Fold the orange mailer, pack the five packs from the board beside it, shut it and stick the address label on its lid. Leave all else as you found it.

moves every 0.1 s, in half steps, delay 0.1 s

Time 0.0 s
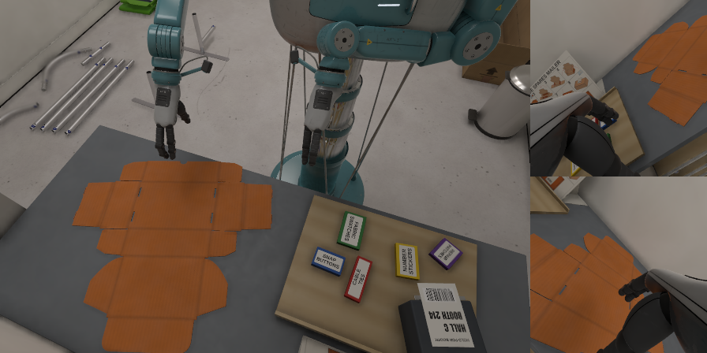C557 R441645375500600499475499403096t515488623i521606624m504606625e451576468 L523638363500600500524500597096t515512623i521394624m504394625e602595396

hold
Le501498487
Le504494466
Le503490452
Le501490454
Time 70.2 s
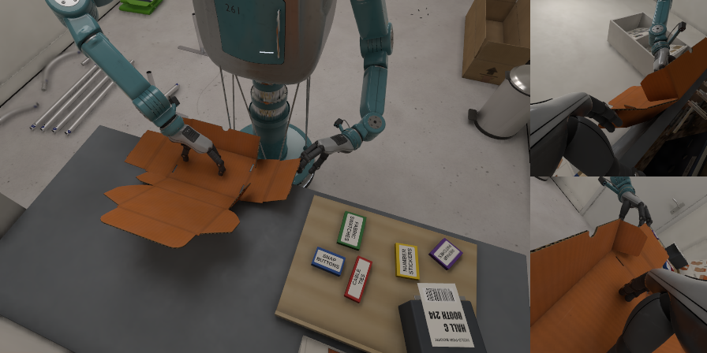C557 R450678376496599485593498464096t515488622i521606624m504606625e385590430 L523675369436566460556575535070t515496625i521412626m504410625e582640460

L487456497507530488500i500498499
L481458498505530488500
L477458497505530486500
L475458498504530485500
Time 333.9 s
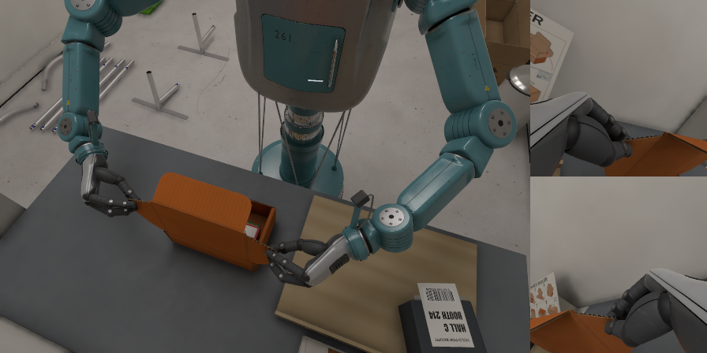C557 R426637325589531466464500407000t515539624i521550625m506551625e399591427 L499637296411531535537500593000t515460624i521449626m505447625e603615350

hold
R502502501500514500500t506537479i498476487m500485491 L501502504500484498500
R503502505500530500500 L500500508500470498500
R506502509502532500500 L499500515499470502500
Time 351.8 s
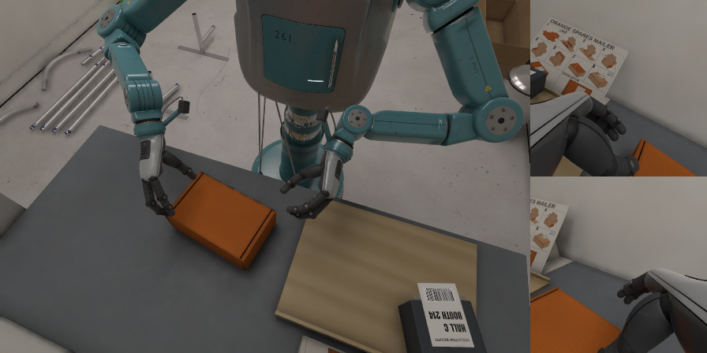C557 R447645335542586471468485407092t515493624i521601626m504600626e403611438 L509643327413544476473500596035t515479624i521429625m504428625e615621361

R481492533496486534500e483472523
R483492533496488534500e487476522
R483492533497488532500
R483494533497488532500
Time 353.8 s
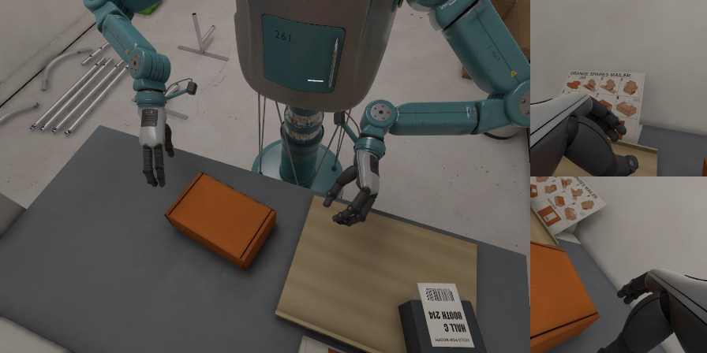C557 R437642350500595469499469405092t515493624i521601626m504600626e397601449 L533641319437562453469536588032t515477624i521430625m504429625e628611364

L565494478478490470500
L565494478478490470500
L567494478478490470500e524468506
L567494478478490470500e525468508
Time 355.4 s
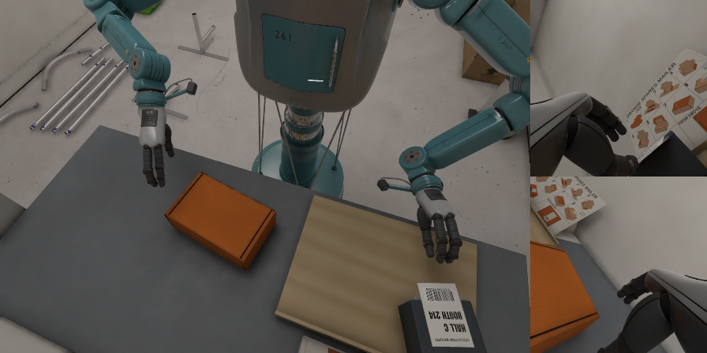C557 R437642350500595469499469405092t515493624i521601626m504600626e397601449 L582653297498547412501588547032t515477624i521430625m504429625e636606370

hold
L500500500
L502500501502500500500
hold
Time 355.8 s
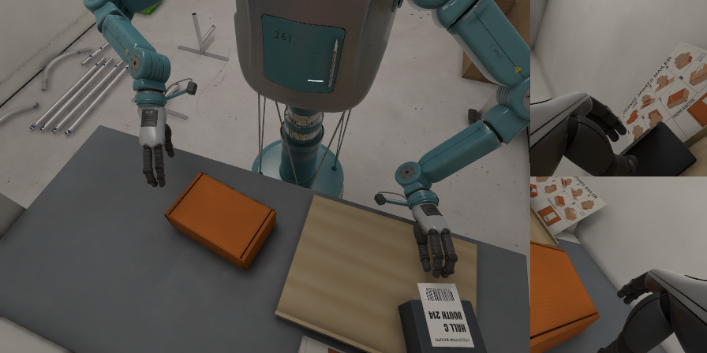C557 R437641350500595469499469405092t515493624i521601626m504600626e397601449 L582658293498546411501589546032t515477624i521430625m504429625e633610368

L500500498
L496500484
L494500468500502500500
L494500460
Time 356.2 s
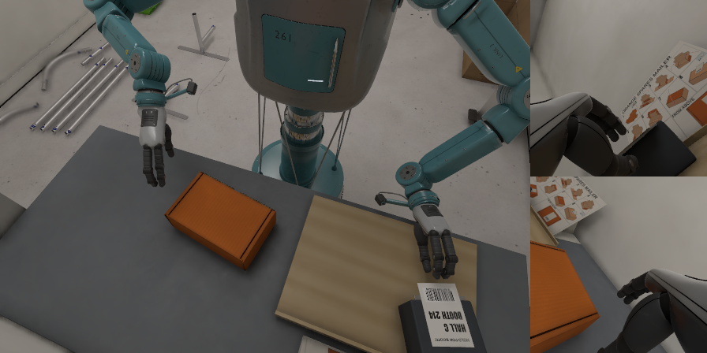C557 R437641350500595469499469405092t515493624i521601626m504600626e397601449 L582658292498547412501588547032t515477624i521430625m504429625e632610368

L495500464
L497498478
hold
hold
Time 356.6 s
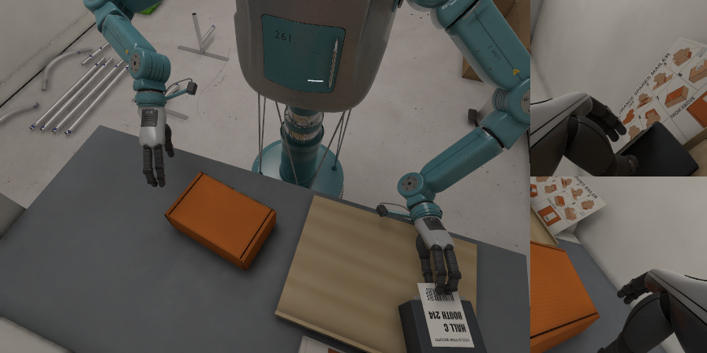C557 R437642350500595469499469405092t515493624i521601626m504600626e397601449 L581658285497547412501588547032t515477624i521430625m504429625e630610366

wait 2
Lt500498500i500503500m500503500
Lt500496500i500505500m500505500
Lt500495500i500505500m500505500
Lt500496500i500505500m500505500
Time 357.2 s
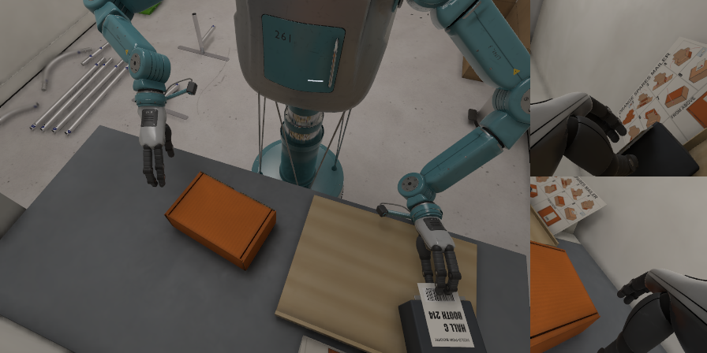C557 R437642350500595469499469405092t515493624i521601626m504600626e397601449 L581658285497547412501588547026t515474624i521433625m504433625e630610366

Lt500496500i500505500m500505500
Lt500496500i500505500m500505500
Lt500496500i500506500m500505500
Lt500496500i500506500m500505500
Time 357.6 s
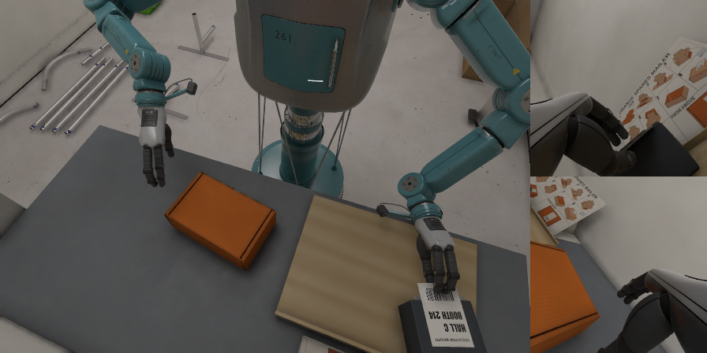C557 R437642350500595469499469405092t515493624i521601626m504600626e397601449 L581658285497547412501588547017t515470624i521439626m504438625e630610366

Lt500496500i500506500m500505500
Lt500496500i500506500m500505500
Lt500496500i500506500m500506500
Lt500495500m500505500
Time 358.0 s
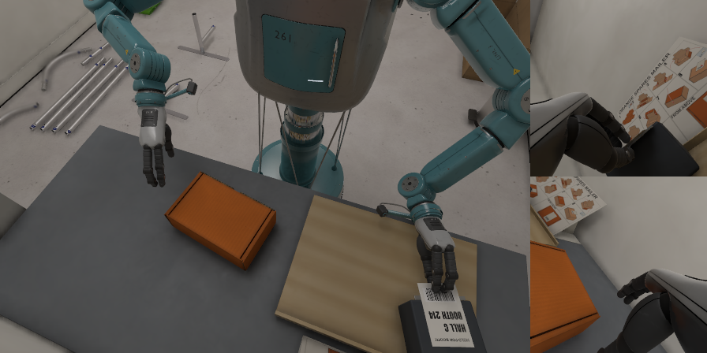C557 R437642350500595469499469405092t515493624i521601626m504600626e397601449 L581658285497547412501588547005t515465624i521446626m504444626e630610366

Lt500495500i500502499
Lt500494500i500501499m500501499
Lt501491497i499509497m500505498
Lt503475489i498518492m501510495
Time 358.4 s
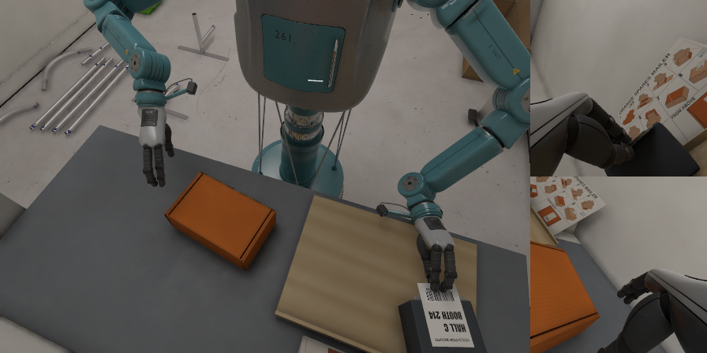C557 R437641350500595469499469405092t515493624i521601626m504600626e397601449 L581658285497547412501588547001t515464625i521448626m504447626e630610366

Lt505462479i497527486m501514492
L500502500t505459476i496528484m501515491
L500486510498500500500t505463478
L501466522496500499500
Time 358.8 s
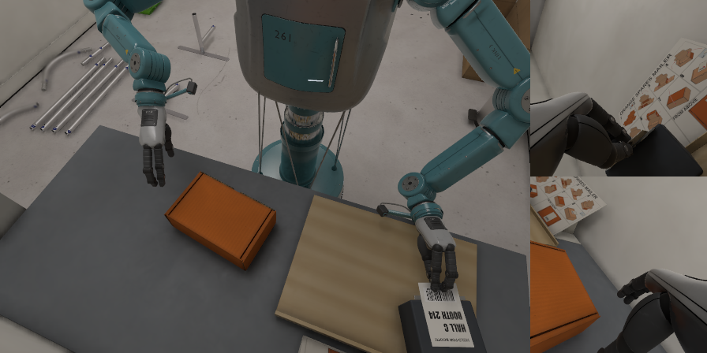C557 R437641350500595469499469405092t515493624i521601626m504600626e397601449 L581657285497546411501589546000t515460624i522450626m504449625e630610366

L501454529485502499500i496528484
L501446520476500502500
L499446506478500501500
L499444496484500500500
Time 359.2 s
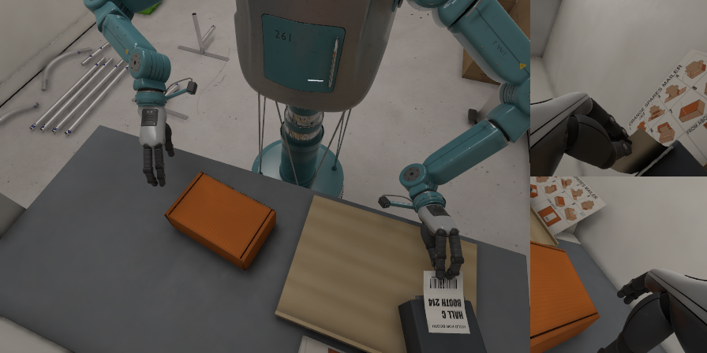C557 R437641350500595469499469405092t515493624i521601626m504600626e397601449 L581648289497537407501593537000t516458623i521450625m504450625e633608367

L500442490
L499442486500500500500e515464494
L500442482506500501500
L500448484506500501500
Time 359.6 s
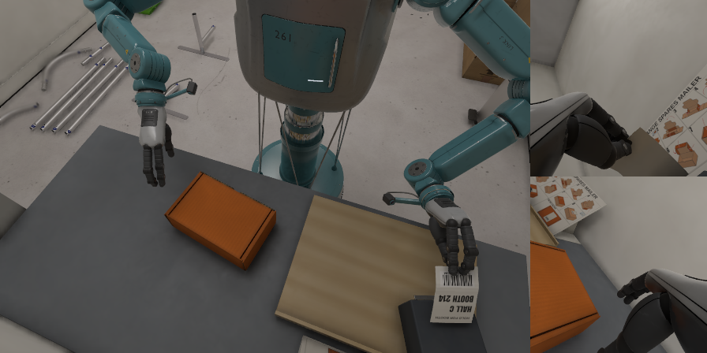C557 R437641350500595469499469405092t515493624i521601626m504600626e397601449 L581636287497531405501595531000t516458623i521450625m504450625e636603367

L500468490504500501500
L499488496
Lt505466480i496529483
hold
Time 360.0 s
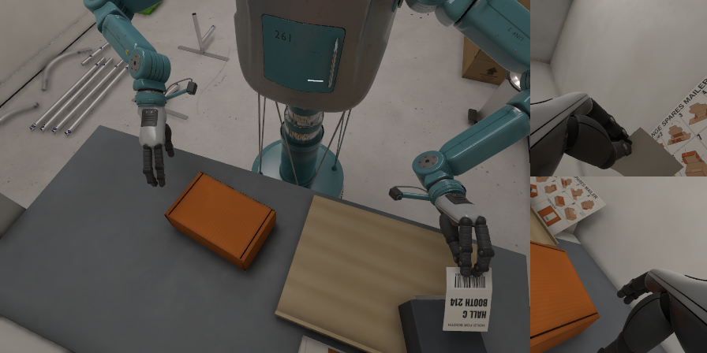C557 R437642350500595469499469405092t515493624i521601626m504600626e397601449 L581629285497534406501594534000t516458623i521450625m504450625e638598367

Rt501503500i500497500m500498500 L495500503500502500500
Rt501509500i500492500m500492500 L461504518500506500500
Rt500512500i500489500m500489500 L424506535500510500500
Rt500511500i500489500m500489500 L406506545500512500500
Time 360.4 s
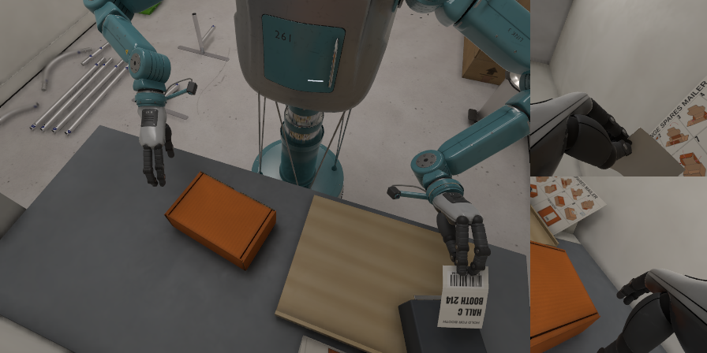C557 R437641350500595469499469405081t515499625i521595626m504595626e397601449 L576629287494534406502594534000t516459623i521450625m504450625e636601366

R500500498500498500500t500511500i500489500m500488500 L404506546498512500500
R504498491505486503500t500512500i500489500m500488500 L406506545498514500500e458538481
R506498482509474504500t500511500i500489500m500488500 L406506545500514500500e456536480
R507498478509468504500t500510500i500489500m500488500 L406506543500514500500e453538483
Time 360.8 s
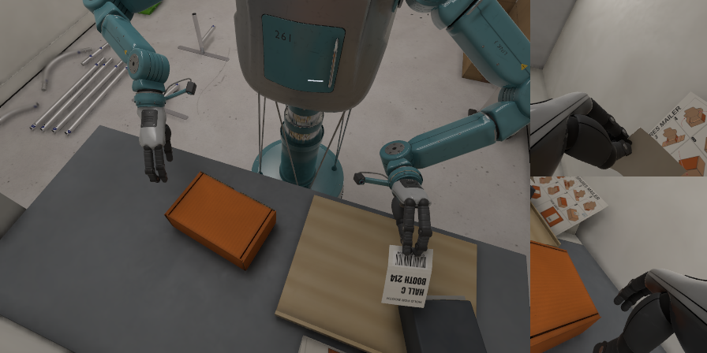C557 R438641349500596470503470405056t515511625i521582626m504582626e397600448 L557630296487533407504594533000t516459623i521450625m504450625e630608363

R505496478509466504500t500508500i500494500m500494500 L404506544498514500500e447542486
R507494480509466504500t500502500i500495500m500496500 L406506545498512500500e443542487
R507496480509466504500t500503500 L406508545500512500500e440540490
R507498478510466506500t500505499i500494499m500496499 L406508543500514500500e436536491
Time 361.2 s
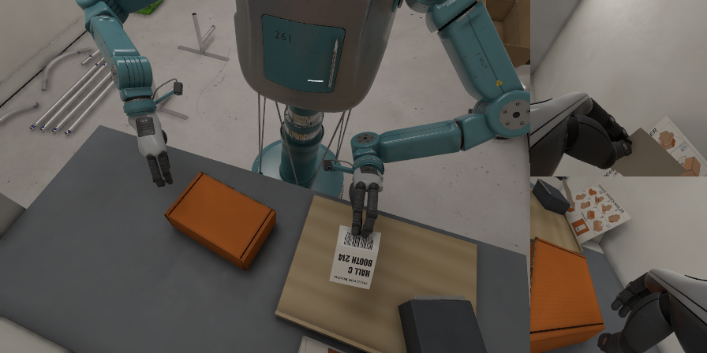C557 R439641345503597478527478406036t515521625i521572626m504572626e396597442 L537631306478533408507595532000t515459623i521450625m504450625e618616360

R507496478510466506500t500502500i500499500m500499500 L406506545500514500500e435534493
R507496478509466504500 L406506545498514500500e431534496
R507496478509466504500i500502500m500501500 L406506543498514500500e430532499
R509494477509466504500 L406506543500514500500e426528501
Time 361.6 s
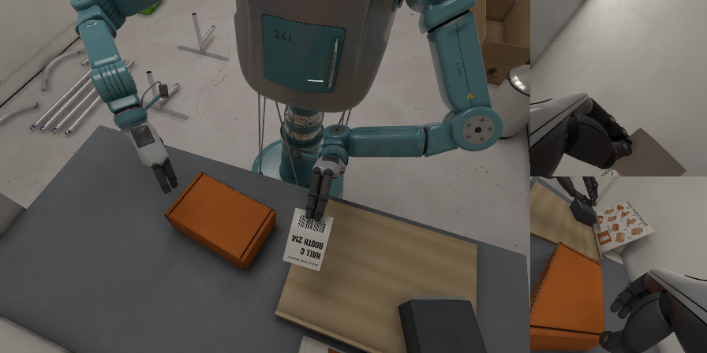C557 R441640340504599486553486416031t515523624i521569626m504570626e398595431 L513633316469532411510595530000t515459623i521450625m504450625e600626358

R509496479510466506500 L406506545500514500500e425524504
R509496479510466506500 L406506545500514500500e424522508
R507496478509466504500 L406506545500512500500e422518511
R507496478509468504500 L406506545500512500500e423514513
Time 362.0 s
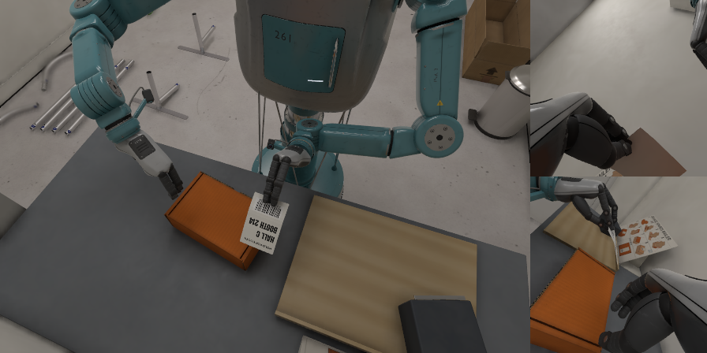C557 R442640336502600494570494429032t515523625i521570625m504570625e401594423 L495634325461531413513595529000t515459623i521450625m504450625e588630359

R507496480509470504500 L406506543500514500500e424512516
R507498486505480503500 L406506543500514500500e424508518
L411510542500514500500e427504522
R498500500500500502500 L446524532498508500500e454506522
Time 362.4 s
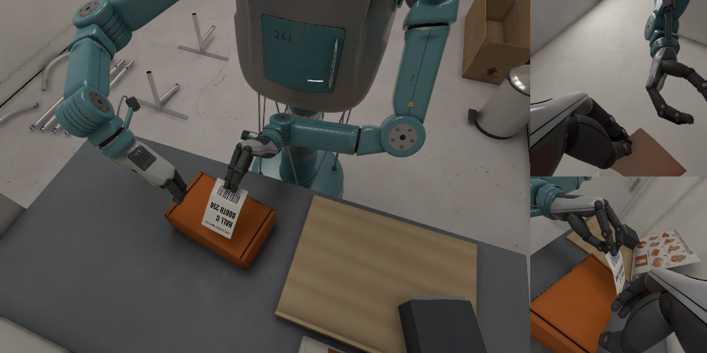C557 R444639332501600500583499445032t515523625i521570625m504570625e407593413 L475636334454531417515595527000t515459623i521450625m504450625e571633363

L483544516497504503500e482512519
L504554507497502503500t504466481m502515491e494514518
L508552506e496512519
L506546509498500500500e495510520
